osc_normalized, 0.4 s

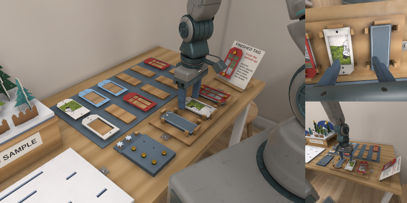R 432 -29 59, 0 -1 -100, -34 94 -1, 64. Base. Camera -57 378 496, 71 -40 -58, -49 -87 1

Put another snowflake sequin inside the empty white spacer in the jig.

[-0.040, 0.552, 0.018, 0.000, 0.000, 0.000, -0.17, 0.000, 0.000, 0.000]
